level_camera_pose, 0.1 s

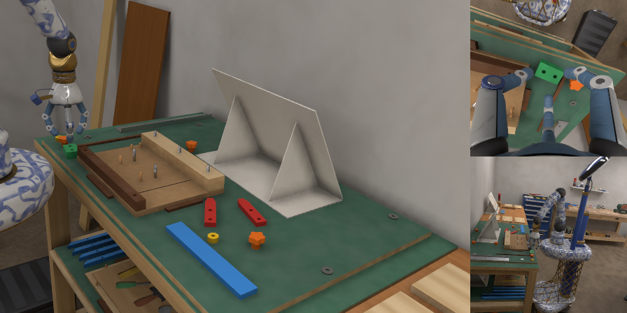R -433 506 1271, 0 100 0, -41 0 91, 57, tips 0 -36 147, 32 18 147, -32 18 147. Base. Camera 593, 3 39 92, 100 -8 0
R392627568500600500459500591057t500500500i500500500m500500500 B500500500

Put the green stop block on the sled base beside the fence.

R393632568501600501464499593057t500501500i501500500m499500500
